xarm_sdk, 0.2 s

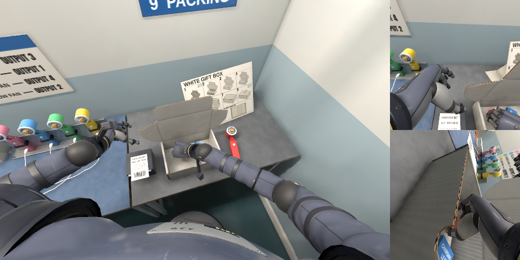R 459 135 822, 52 10 -85, -18 98 0, 27, tips 15 18 124, 15 77 126, 6 43 70, -10 41 63, -21 39 56. L 418 323 1012, 40 -47 -79, -76 -65 0, 54, tips 15 0 124, 15 -94 125, 6 -43 74, -10 -40 66, -22 -39 60. Base. Head 9 56. Camera 120 11 1550, 55 9 -83, 16 -99 0
right.set_servo_cartesian([458.9, 134.5, 822.0, 179.9, 32.0, -169.7])
right.set_gripper_position(243)
right.move_thumb(15.0, 17.6, 124.3)
right.move_index(15.4, 76.9, 125.5)
right.move_middle(6.4, 43.3, 70.5)
right.move_ring(-9.8, 40.6, 63.1)
right.move_little(-21.3, 39.3, 56.0)
left.set_servo_cartesian([418.2, 323.1, 1012.3, 179.8, -38.1, -49.1])
left.set_gripper_position(475)
left.move_thumb(14.5, 0.3, 124.5)
left.move_index(15.0, -93.7, 125.4)
left.move_middle(6.3, -43.2, 73.9)
left.move_ring(-9.9, -40.4, 65.8)
left.move_little(-21.6, -38.9, 59.9)
base.move(0.0, 0.0, 0.0)
head.move(9.0, 56.0)

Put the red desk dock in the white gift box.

right.set_servo_cartesian([459.1, 133.7, 836.9, 179.9, 32.0, -169.7])
right.set_gripper_position(281)
right.move_thumb(15.2, 14.5, 124.4)
right.move_index(15.5, 79.3, 125.5)
right.move_middle(6.4, 42.8, 73.6)
right.move_ring(-9.9, 40.3, 65.5)
right.move_little(-20.9, 39.5, 56.9)
left.move_thumb(14.6, 0.1, 124.5)
left.move_middle(6.3, -43.2, 73.6)
left.move_ring(-9.9, -40.4, 65.6)
left.move_little(-20.6, -38.9, 59.2)
base.move(0.1, 0.0, 0.0)
head.move(8.9, 56.0)
